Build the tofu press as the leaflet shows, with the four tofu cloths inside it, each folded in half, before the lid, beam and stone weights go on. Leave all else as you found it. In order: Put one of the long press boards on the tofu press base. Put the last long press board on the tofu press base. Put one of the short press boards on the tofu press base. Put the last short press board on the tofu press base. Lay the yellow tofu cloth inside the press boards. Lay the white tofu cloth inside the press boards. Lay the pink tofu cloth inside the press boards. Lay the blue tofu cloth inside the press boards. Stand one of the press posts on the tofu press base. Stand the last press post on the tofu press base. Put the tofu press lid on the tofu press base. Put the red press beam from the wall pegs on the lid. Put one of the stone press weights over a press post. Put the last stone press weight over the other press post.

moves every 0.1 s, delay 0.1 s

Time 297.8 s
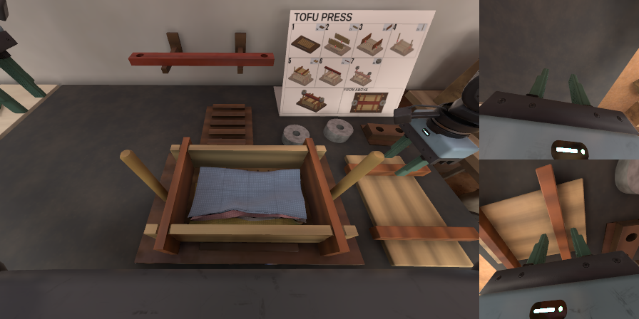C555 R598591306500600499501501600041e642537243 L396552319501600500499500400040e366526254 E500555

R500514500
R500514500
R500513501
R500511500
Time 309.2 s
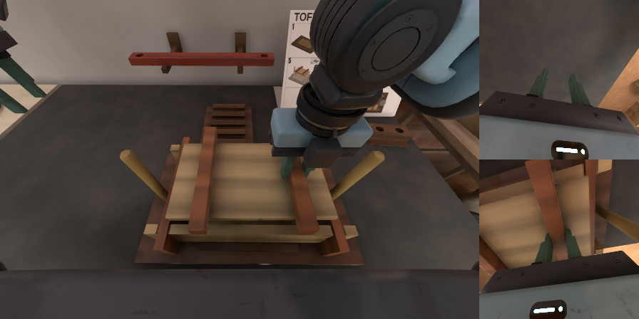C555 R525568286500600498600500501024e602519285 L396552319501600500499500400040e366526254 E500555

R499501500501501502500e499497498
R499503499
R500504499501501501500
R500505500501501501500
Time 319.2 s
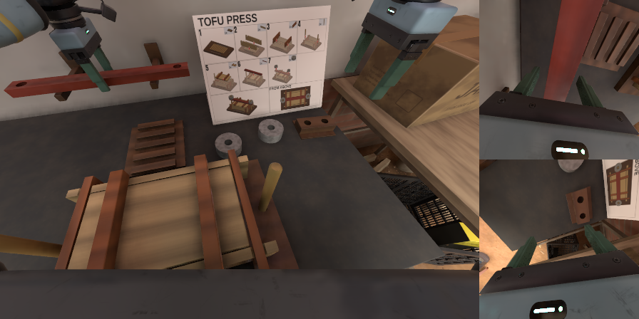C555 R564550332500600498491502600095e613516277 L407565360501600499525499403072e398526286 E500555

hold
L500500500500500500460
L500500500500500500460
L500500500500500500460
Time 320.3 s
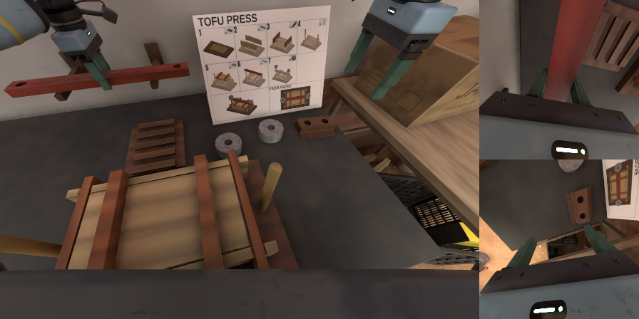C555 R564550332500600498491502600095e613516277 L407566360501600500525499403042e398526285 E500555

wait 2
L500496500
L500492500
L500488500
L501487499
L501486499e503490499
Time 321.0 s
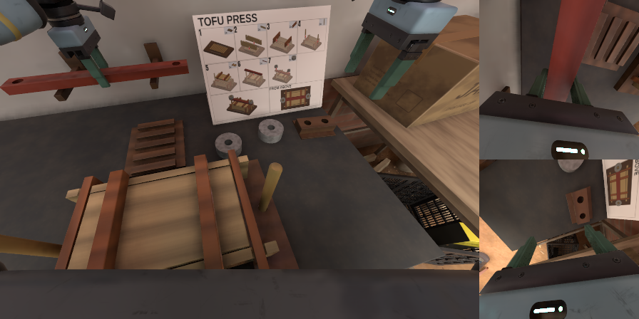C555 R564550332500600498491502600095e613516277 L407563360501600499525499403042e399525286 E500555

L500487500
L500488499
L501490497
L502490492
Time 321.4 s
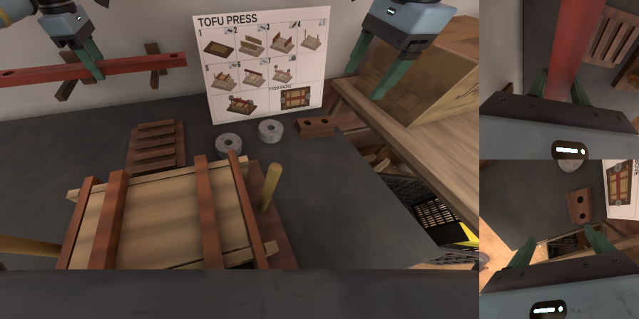C555 R564550332500600498491502600095e613516277 L407558360501600499525499403042e400522286 E500555

L504489487
L506489483
L507489480
L507489479
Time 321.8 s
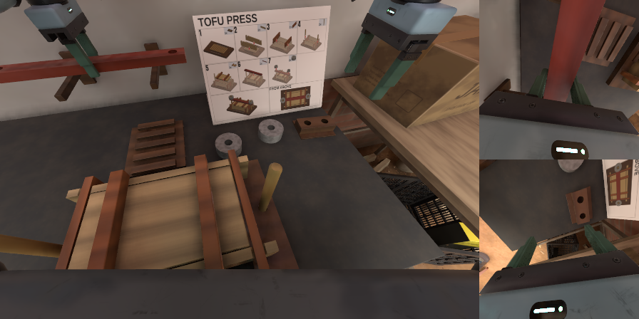C555 R564550332500600498491502600095e613516277 L409554355501600500525500403042e394520282 E500555

L507489479
L508490478e486494488
L509492478500501500500
L511493477
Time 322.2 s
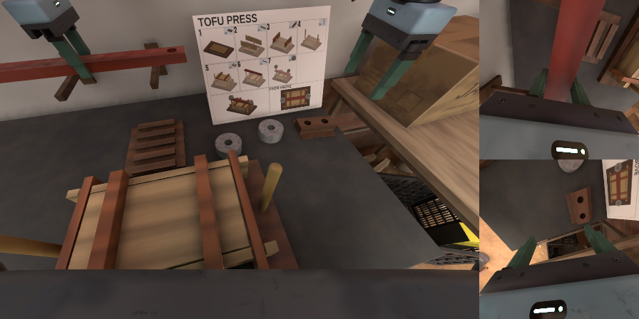C555 R564550332500600498491502600095e613516277 L412550346501600500525500403042e387519277 E500555

L512494475499501500500
L514496473499502500500
L515498473
L515498473500502500500
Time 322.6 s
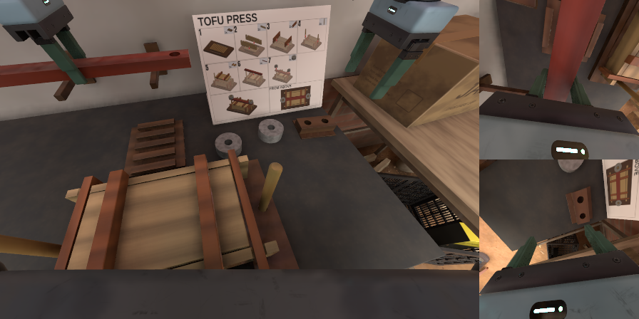C555 R564550332500600498491502600095e613516277 L418548335500600500523500403042e382519272 E500555

L515498473
L515498473499502500500
L515498473499502500500e494496492
L515498474500502499500
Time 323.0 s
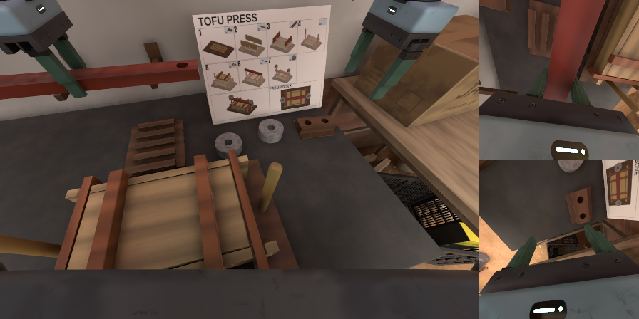C555 R564550332500600498491502600095e613516277 L424547323500600500521500402042e378519268 E500555

L513498476500502499500
L510498482499502500500
L507498488
L504499494
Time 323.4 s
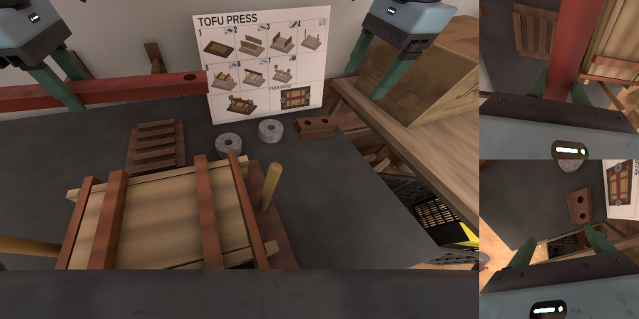C555 R564550332500600498491502600095e613516277 L430547313501600500518500402042e375519265 E500555

hold
hold
hold
B496499504
B484496515
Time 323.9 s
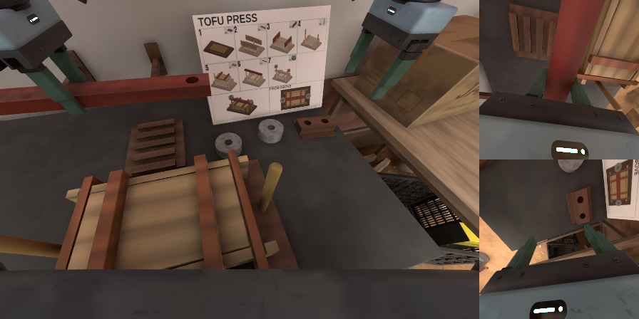C555 R564550332500600498491502600095e613516277 L431547312501600499518499402042e375519265 E500555

B470491528
B462489535
B464489533
B476493522
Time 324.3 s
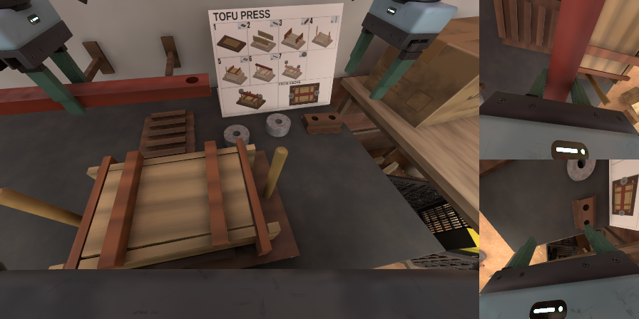C555 R564550332500600498491502600095e613516277 L431547312501600499517499402042e375519265 E500555

L500501503
hold
hold
hold
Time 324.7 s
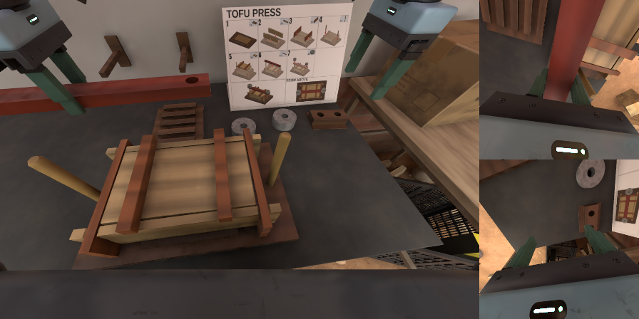C555 R564550332500600498491502600095e613516277 L431547312501600499518499402042e375519265 E500555

hold
hold
hold
hold
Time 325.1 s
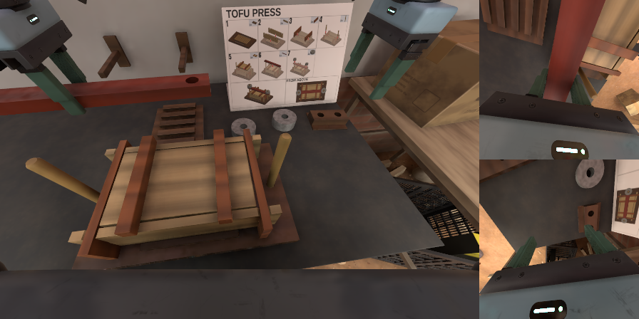C555 R564550332500600498491502600095e613516277 L431547312500600499517499402042e375519265 E500555

hold
E506498
E526490
E554478
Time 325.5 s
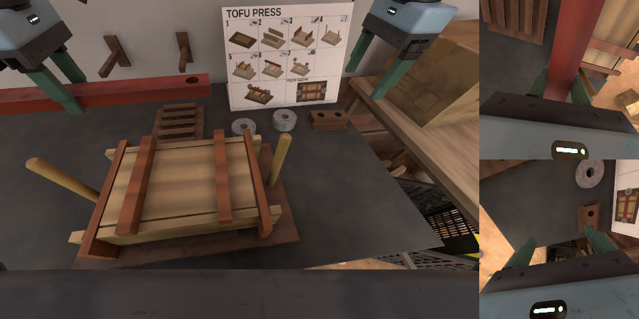C555 R564550332500600498491502600095e613516276 L431547312500600499517499401042e375519266 E500555

E576469
E579468
E559476
hold
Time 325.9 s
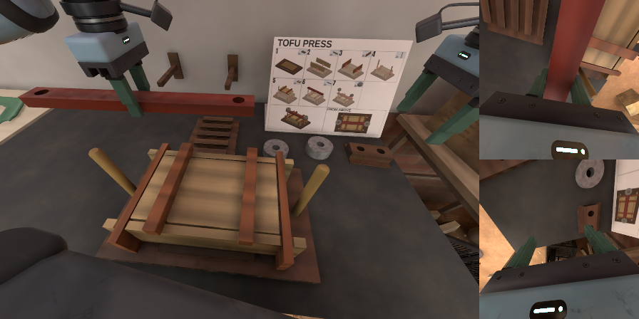C549 R589552310499600499518502598095e621518244 L455549326500600499490499400042e389521296 E516549

hold
hold
hold
hold
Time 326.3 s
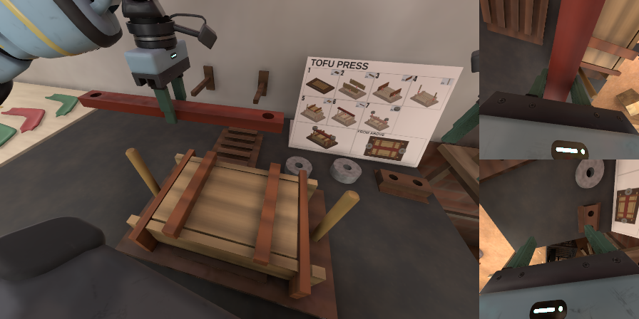C546 R598553299499600499529502596095e622519229 L466550330500600499479499402042e397522308 E522546

hold
L504499496
L508499490
L513499484500501500500
L517499481
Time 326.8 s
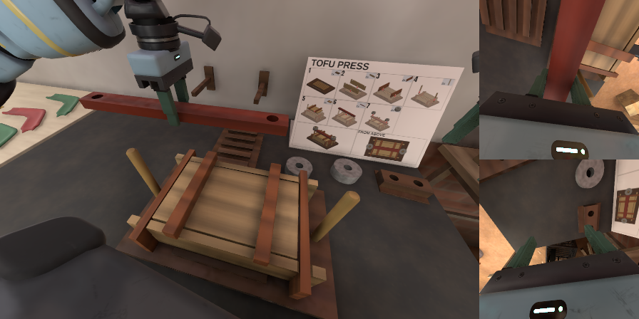C546 R598553299499600499529502596095e622519229 L469550327500600499479499402042e398521308 E522546

L519499479500501500500
L520499478500501500500
L520499478500501500500
L520499478500501500500e514491503
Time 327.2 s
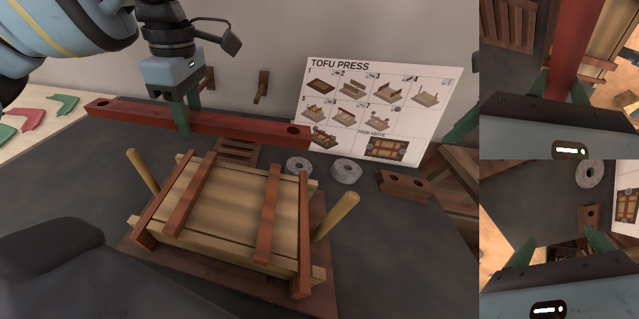C546 R598553299499600499529502596095e622519229 L477550318500600499478499402042e404520310 E522546

L519499478
L519499478500501500500
L519499479
L518499479500502500500
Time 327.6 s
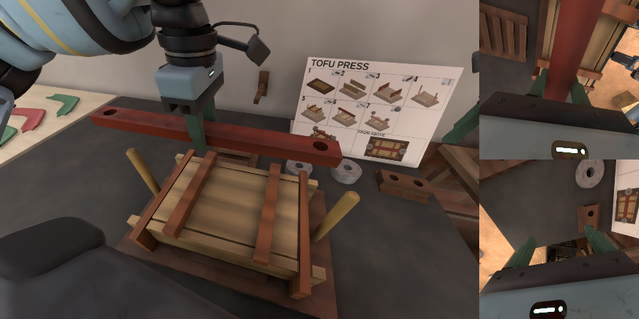C546 R598553299499600499529502596095e622519229 L486550308500600500477500403042e411516312 E522546

L514500482
L511502486
L508503488
L507503489
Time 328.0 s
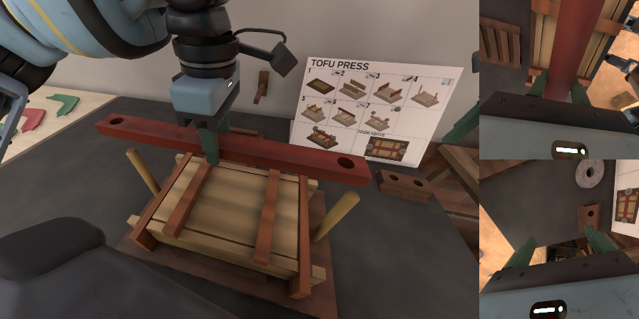C546 R598553299499600499529502596095e622519229 L492551301500600500475500403042e417515313 E522546

L507503489e506496500
L506503489e506496500
L506503490e505496500
L505502492e504499501
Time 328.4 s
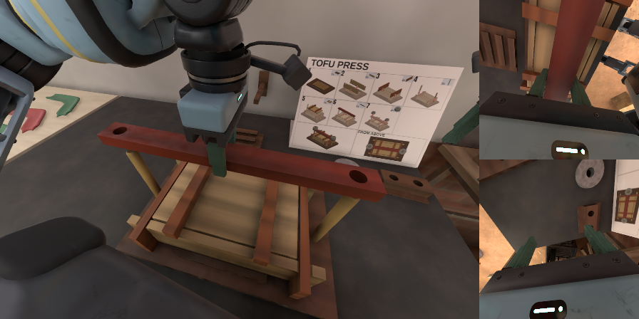C546 R598553299499600499529502596095e622520229 L495552296500600500475500403042e421514313 E522546

L503501495e504499500
hold
hold
hold
L501500500
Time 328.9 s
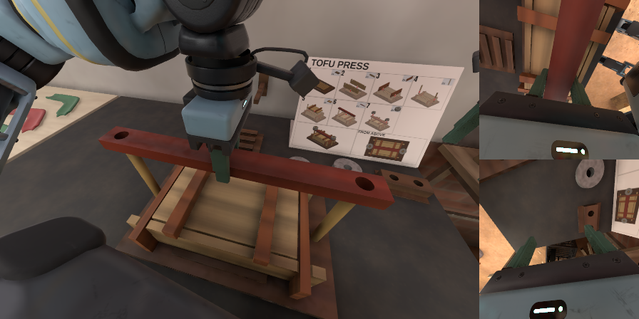C546 R598553299499600499529502596095e622519229 L496553294500600499475499403042e422513313 E522546

L502501499500499499500
L502503499
L501503500
L500504500
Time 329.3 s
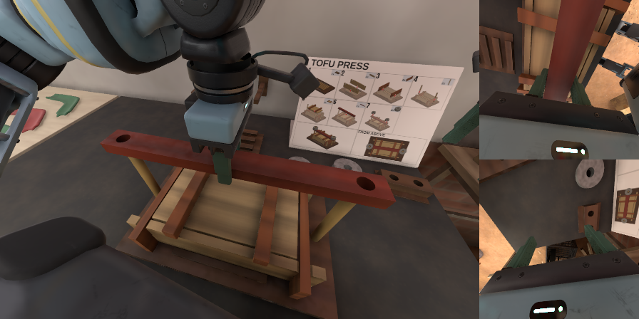C546 R598553299499600499529502596095e622519229 L496554294501600499476500403042e422513313 E522546

L500504500
L500505500
L500505500
L500505499
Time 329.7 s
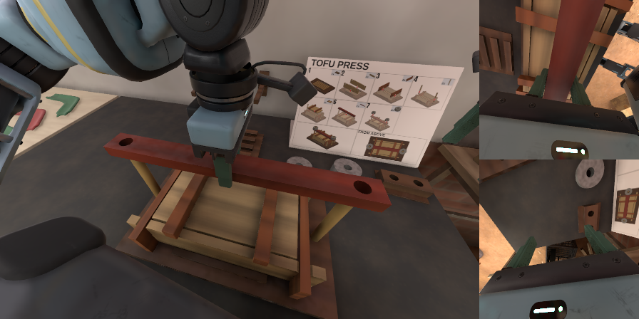C546 R598553299499600499529502596095e622519229 L496556294501600499476500403042e422514314 E522546

L500504499
L500504500
L500504500
hold
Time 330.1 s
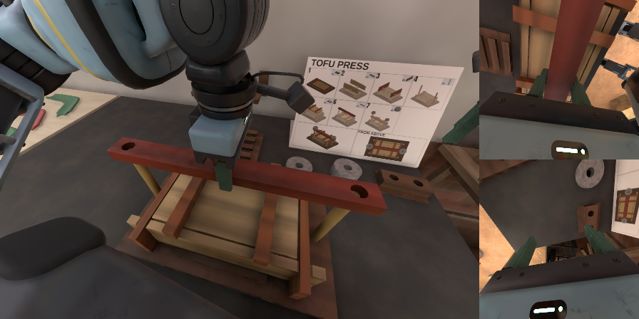C546 R598553299499600499529502596095e622519229 L496559294501600499476500403042e422515314 E522546

L500500500
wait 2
L500503500
L500507500
L500509500
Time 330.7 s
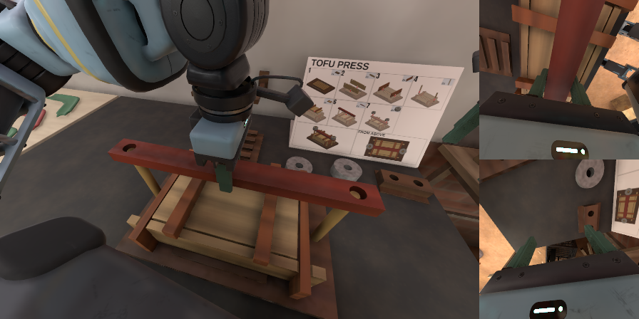C546 R598553299499600499529502596095e622519229 L496560294501600499476500403042e422516314 E522546

L500509500
L500510500
L500510500
L499509500
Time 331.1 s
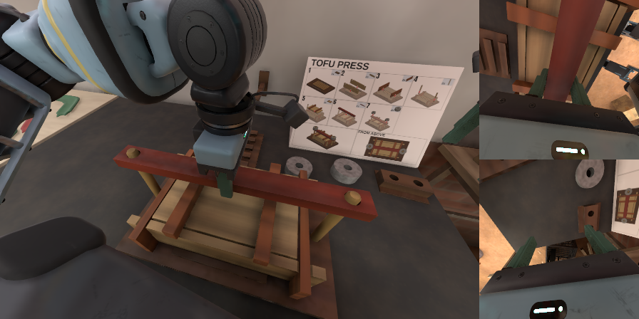C546 R598553299499600499529502596095e622519229 L497564294501600499476500403042e422519315 E522546

L499509500
L500509500
L501509500
L500509500
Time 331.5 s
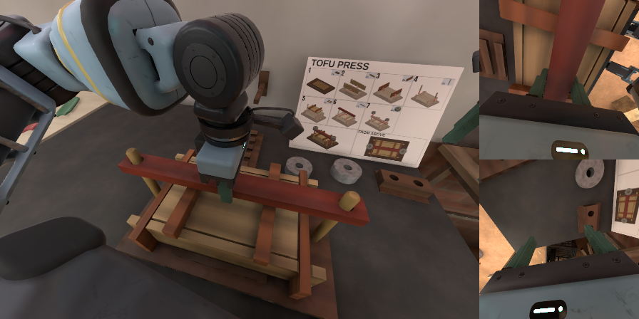C546 R598553299499600499529502596095e622519229 L496569294501600499476500403042e422521316 E522546

L500508500e499500500
L500507500500499500500
L500505499
L500504500
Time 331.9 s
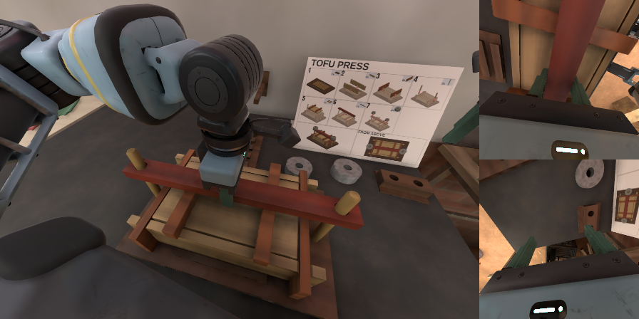C546 R598553299499600499529502596095e622519229 L497573294501600499477500403042e422522316 E522546

L500503500
L500503500
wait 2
L499501500
L499501500499500501524
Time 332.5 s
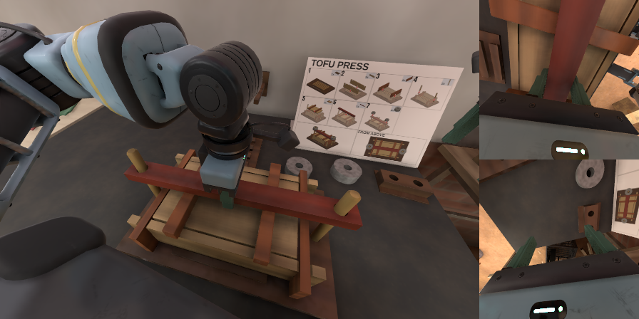C546 R598553299499600499529502596095e622520229 L497574294501600500477500403042e422523316 E522546

hold
L500500500
L500499500500500500500
hold
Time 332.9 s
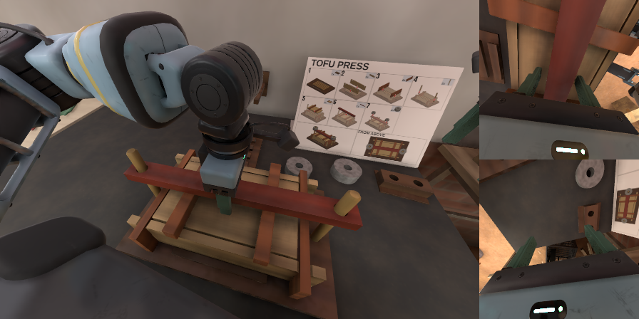C546 R598553299499600499529502596095e622519229 L496574294500600499477499403066e422523316 E522546

L500500500
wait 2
R499501502 L500495500
R498502504 L500489500500501500500
R498502506500499500500 L501485500
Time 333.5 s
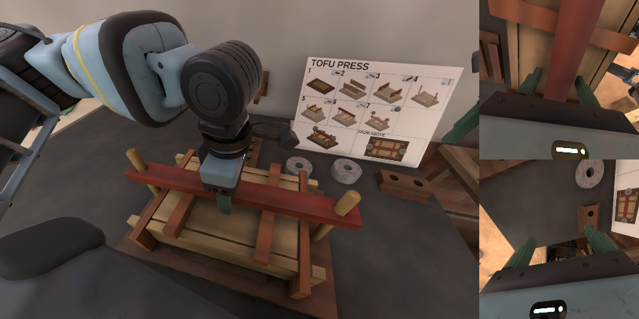C546 R597553299499600499529502596095e622520230 L496573294500600499477499403066e422523316 E522546

R498503507 L502484501500501500500
R497503508500499501500 L503486503
R497503509500499501503 L506489505500501500509
R496504512500499500500 L513492510
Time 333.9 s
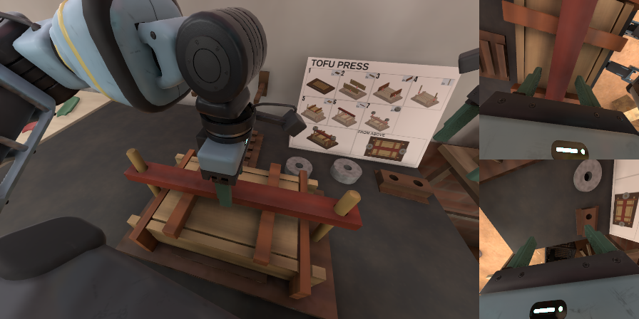C546 R596554302498600499528502596095e621520232 L497566295500600499475499403066e423520316 E522546

R495506515500499500504 L520495517500501500518
R494508519500499500500 L528498524e524497501
R493508523 L534499528500500500512
R492509525500499500500 L537499530
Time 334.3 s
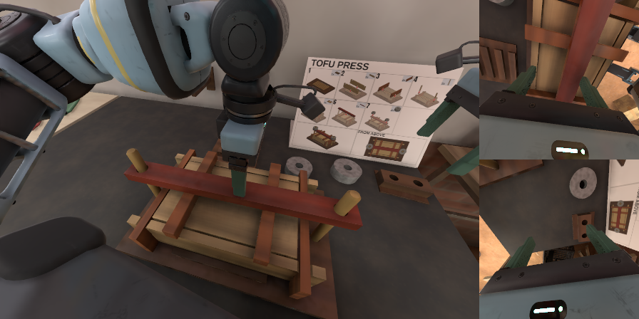C546 R594556308498600498526502596101e617521238 L505564302500600499474499403086e430519316 E522546

R492510525500498500504 L538500532500500500506
R491512524 L538503532
R491513523 L538506531e537503496
R490515522 L538510530
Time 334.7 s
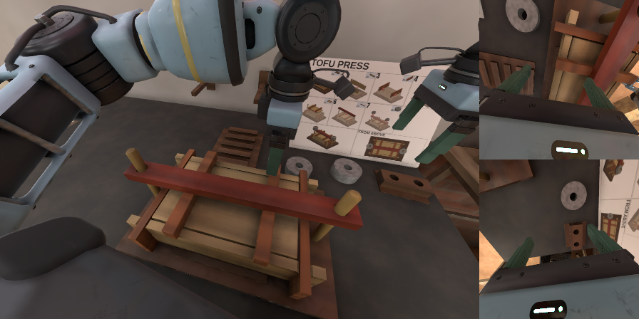C546 R590561319498600498524503597105e609522247 L521564315500600498474498403104e445520316 E522546

R489517521 L538513530
R490518519 L536515528
R491516517 L532514525
R493515513 L524513519
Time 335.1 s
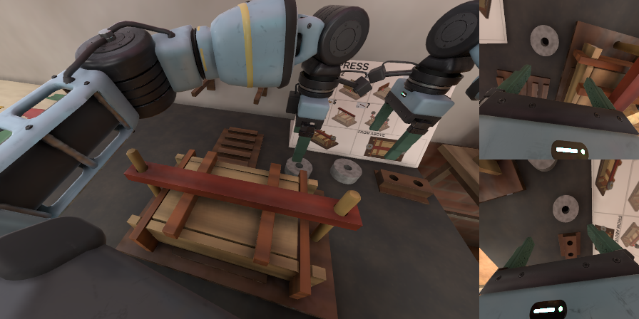C546 R586568328498600498525503597105e602526255 L538569328500600498474498403104e463524313 E522546

R495515509e492504507 L516513513
R497515505 L509515508
R498516502 L505517505
R499518501 L503519502
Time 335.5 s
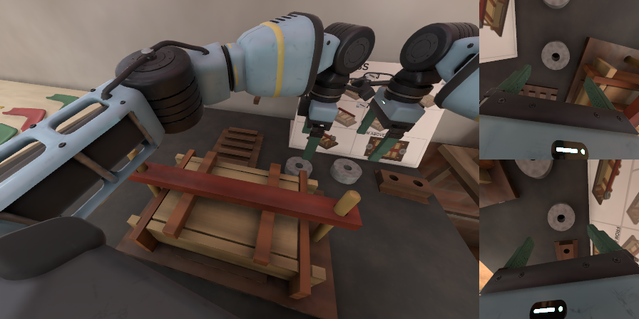C546 R584575332498600498525502597105e598529258 L545575335500600499474499403104e473528309 E522546

R500519501 L502519501e499507501
R500519500 L501519501e499506501
R499519500 L500519501
R500516500 L500517500
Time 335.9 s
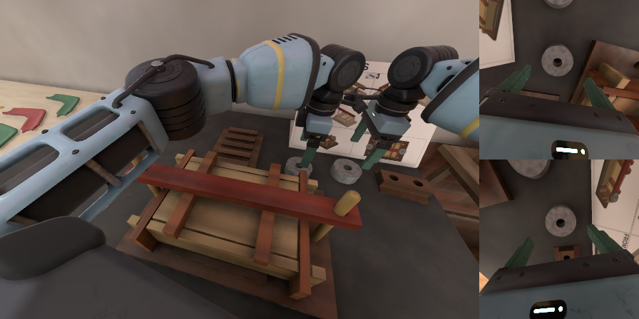C546 R583583333498600498525502597105e599533258 L546583335500600499474499403104e474532310 E522546

R500512500 L500512500
R500507500 L500506500
hold
hold
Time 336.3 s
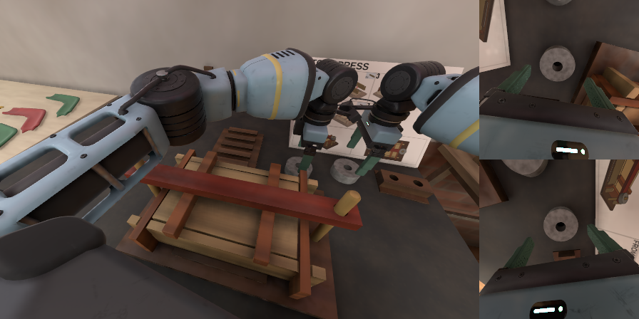C546 R583589333498600498525502597105e599536258 L546588335500600499474499403104e473534310 E522546

hold
R500505500 L501505500
R500510500 L501511500
R501514500 L501515500
R501516500 L501516501
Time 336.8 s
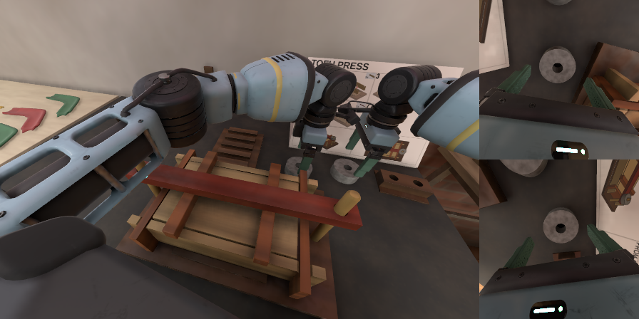C546 R583591333498600498525502597105e599537258 L546591335500600499474499403104e474536310 E522546

R500516501 L501516501
R500516501 L501516501
R500516500e500504500 L501516501
R501515500 L501516500
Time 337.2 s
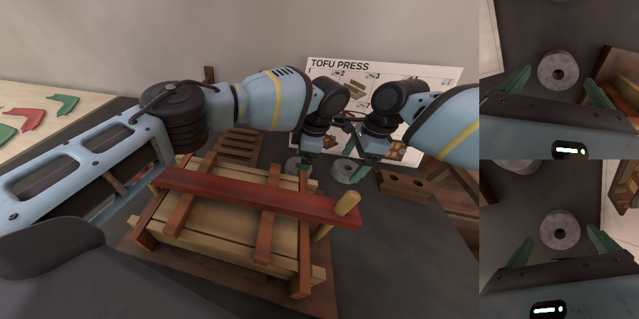C546 R583598333498600498525502597105e599541258 L547598336500600499474499403104e474540310 E522546

R501513501 L501514500
R500512500 L501512501
R500507500
L500502500
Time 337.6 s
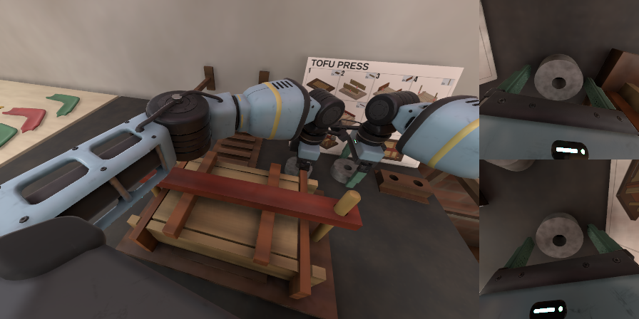C546 R583604333498600498524502597105e599543258 L547604336500600499474499403104e475543310 E522546

hold
hold
R500500500500499500460 L500500500500499500460
R500500500500499500460 L500499500500499500460
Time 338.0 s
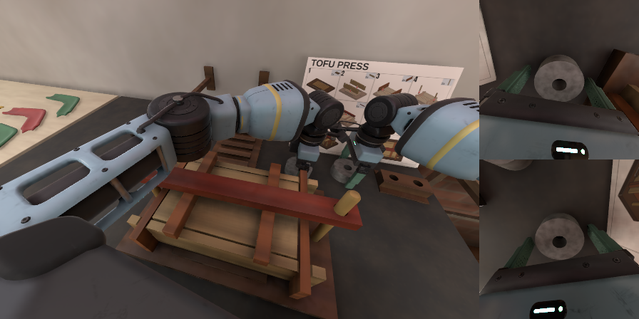C546 R583604333498600498525502597105e599543258 L547604336500600499474499403104e475544310 E522546

R500500500500500500460 L500499500500500500460
R500500500500500500460 L500500500500500500460
R500500500500500500490 L500500500500500500490
R500500500500500500490 L500500500500500500490
